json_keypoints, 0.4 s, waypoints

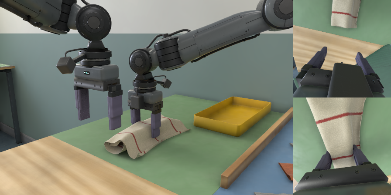R 242 1 25, -1 0 -100, -94 -35 1, 63. L 150 179 122, 0 0 -100, -94 -35 0, 94. Base. Camera -384 374 315, 83 -50 -25, -52 -85 -1
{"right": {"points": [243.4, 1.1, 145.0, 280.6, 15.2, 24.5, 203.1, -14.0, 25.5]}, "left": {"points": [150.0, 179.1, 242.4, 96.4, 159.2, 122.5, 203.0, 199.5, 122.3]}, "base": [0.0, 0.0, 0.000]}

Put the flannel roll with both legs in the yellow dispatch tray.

{"right": {"points": [243.7, -11.3, 186.1, 273.4, 0.0, 66.1, 213.5, -22.5, 66.2]}, "left": {"points": [149.9, 179.1, 242.4, 96.3, 159.1, 122.5, 203.0, 199.4, 122.4]}}
